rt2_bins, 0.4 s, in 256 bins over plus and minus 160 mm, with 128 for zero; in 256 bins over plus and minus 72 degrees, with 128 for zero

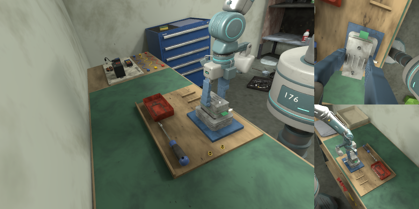R 475 -117 960, 1 -1 -100, -99 10 -1, 51. Base. Camera 862 238 1317, -29 -77 -57, -87 46 -16

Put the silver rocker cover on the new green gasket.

0 128 128 133 129 128 128 78 128 128 128
